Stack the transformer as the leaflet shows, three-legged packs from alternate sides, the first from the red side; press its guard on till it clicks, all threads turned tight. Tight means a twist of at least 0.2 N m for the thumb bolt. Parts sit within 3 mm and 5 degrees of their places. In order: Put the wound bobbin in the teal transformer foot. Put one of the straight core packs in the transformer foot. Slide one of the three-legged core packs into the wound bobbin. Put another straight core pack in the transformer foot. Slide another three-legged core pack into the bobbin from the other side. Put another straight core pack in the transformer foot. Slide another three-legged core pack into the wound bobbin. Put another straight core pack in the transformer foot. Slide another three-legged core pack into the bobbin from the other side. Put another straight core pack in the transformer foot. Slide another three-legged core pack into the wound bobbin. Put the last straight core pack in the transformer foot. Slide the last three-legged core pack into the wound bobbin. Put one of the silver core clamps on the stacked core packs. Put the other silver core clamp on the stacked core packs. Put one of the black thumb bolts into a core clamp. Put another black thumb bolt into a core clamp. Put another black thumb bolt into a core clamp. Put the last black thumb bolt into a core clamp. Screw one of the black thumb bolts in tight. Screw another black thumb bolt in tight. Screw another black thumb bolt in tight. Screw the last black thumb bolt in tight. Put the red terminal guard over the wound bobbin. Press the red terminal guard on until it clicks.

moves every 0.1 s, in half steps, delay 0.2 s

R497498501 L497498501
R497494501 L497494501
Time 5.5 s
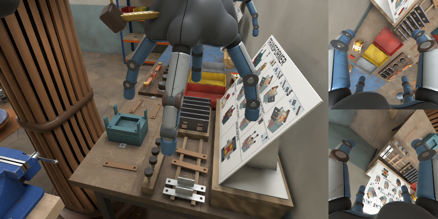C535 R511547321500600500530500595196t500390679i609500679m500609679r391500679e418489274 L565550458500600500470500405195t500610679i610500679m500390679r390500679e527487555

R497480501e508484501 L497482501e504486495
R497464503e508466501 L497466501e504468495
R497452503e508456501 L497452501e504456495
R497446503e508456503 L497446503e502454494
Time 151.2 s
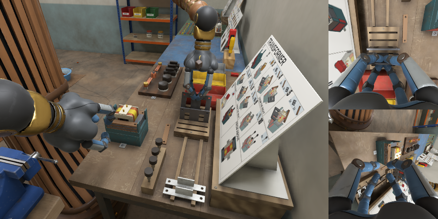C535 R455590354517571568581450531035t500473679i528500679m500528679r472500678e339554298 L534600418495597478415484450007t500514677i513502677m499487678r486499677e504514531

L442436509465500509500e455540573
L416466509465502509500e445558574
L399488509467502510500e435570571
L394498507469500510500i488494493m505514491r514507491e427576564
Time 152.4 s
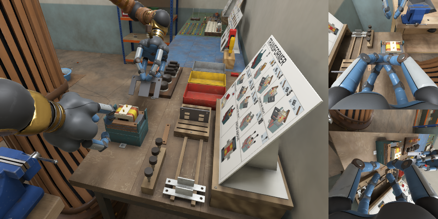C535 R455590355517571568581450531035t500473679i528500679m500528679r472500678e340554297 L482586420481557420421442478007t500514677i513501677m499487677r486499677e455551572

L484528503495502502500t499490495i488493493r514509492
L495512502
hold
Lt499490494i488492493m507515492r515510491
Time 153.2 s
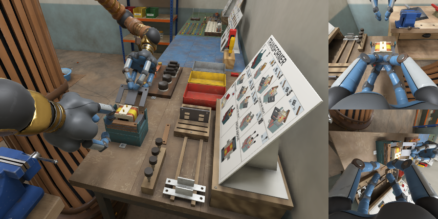C535 R455590355517571568581450531035t500473679i528500679m500528679r472500678e340554297 L471595420478547414423437485007t500514678i513501677m499486678r486499677e441560574

L501530503t499492495i490492494m508513492r512509493
L501538504t499492496i491492495m508512493r511509494
L499540508t499492496m508511494r510508494
L499540510t499493496i492493495m508510494
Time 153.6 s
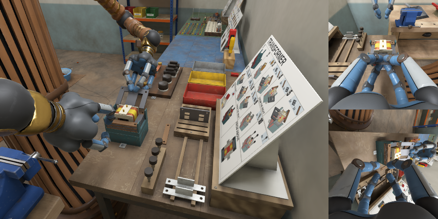C535 R455590355517571568581450531035t500473679i528500679m500528679r472500678e340554297 L472598420478547414423437485008t500514677i513501677m499487678r486499677e440561573

L500540511t499493496r510508494
L499536510t499494496i493493496
L499528508t499494497
L498518499t499495497
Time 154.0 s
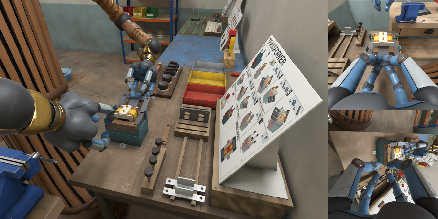C535 R455590355517571568581450531035t500473679i528500679m500528679r472500678e340554297 L472608422478546414423437486008t500513677i514501677m499485679r485499678e436564573

L496508492t499495497
L493506483t499495497i492492496
L491506476t499495497
L490504469t500495498i491498496m502513493r512502493
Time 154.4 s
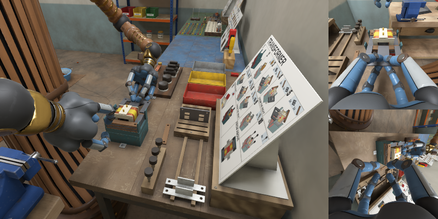C535 R455590355517571568581450531035t500473679i528500679m500528679r472500678e340554297 L472611422478545413424437486010t500513677i514502677m498484679r484498679e435565572

L488504466
L488504466
L491504471
L493504483
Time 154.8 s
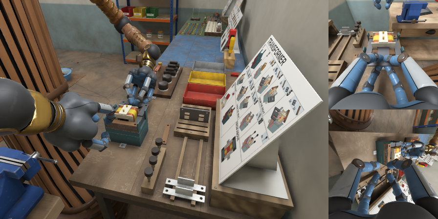C535 R455590355517571568581450531035t500473679i528500679m500528679r472500678e340554297 L471611416478545414424437487009t500513677i514503677m497485679r484497679e438567568

hold
hold
hold
hold
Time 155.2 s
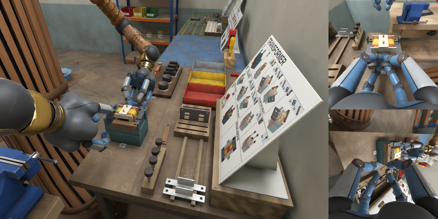C535 R455590355517571568581450531035t500473679i528500679m500528679r472500678e340554297 L470611412478545414424437486009t500514677i513503677m497485679r484497679e439568566

Lt500496498i493497496m503510494r510503494
Lt500500499i499497499m503504497r504503497
Lt500505501i505497501m503497499r498503499
Lt500507502i507497502m503495500r496503500
L497504501t500507502i508496502m504495500r496503500
Lt500505502i506496502m503496501r496502501
L499498508t500503501m501498500r498500500
L502496518i502497501
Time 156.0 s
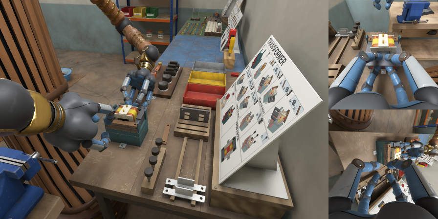C535 R455590354517571568581450531035t500473679i528500679m500528679r472500678e340554297 L469612411478546414424437486021t500521679i521502679m500480679r480500678e440568565

L505490527t500499500i500498500m499500500r501500500
L507480534i498500499
L505476529t500498499i498501499
L501478515
